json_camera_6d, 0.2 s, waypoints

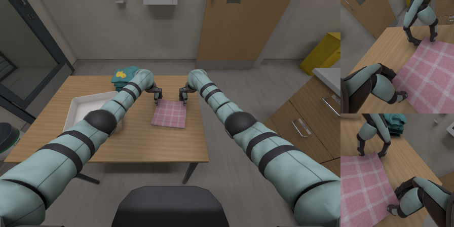R 75 -65 749, -3 83 56, -33 -54 78, 22, tips 13 22 104, 18 57 105, 3 57 105. L -70 -65 751, 2 83 56, -34 53 -77, 23, tips 13 -22 104, 18 -57 106, 3 -57 106. Base. Head 0 48. Camera 1401, 0 -60 -80
{"right": {"position": [0.075, -0.065, 0.749], "rotation": [-0.945, 0.160, -0.285, -0.326, -0.539, 0.777], "gripper": 0.022, "thumb": [0.013, 0.022, 0.104], "index": [0.018, 0.057, 0.105], "middle": [0.003, 0.057, 0.105]}, "left": {"position": [-0.070, -0.065, 0.751], "rotation": [0.939, 0.174, -0.297, -0.344, 0.533, -0.773], "gripper": 0.023, "thumb": [0.013, -0.022, 0.104], "index": [0.018, -0.057, 0.106], "middle": [0.003, -0.057, 0.106]}, "base": [0.000, 0.000, 0.000], "head": [0.001, 0.836]}

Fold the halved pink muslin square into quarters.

{"right": {"position": [0.075, -0.071, 0.752], "rotation": [-0.945, 0.161, -0.284, -0.325, -0.540, 0.776], "gripper": 0.022, "thumb": [0.013, 0.022, 0.104], "index": [0.018, 0.057, 0.105], "middle": [0.003, 0.057, 0.105]}, "left": {"position": [-0.070, -0.070, 0.755], "rotation": [0.939, 0.175, -0.296, -0.343, 0.534, -0.772], "gripper": 0.024, "thumb": [0.012, -0.021, 0.105], "index": [0.018, -0.057, 0.106], "middle": [0.003, -0.059, 0.107]}, "base": [0.000, 0.000, 0.000], "head": [0.002, 0.836]}
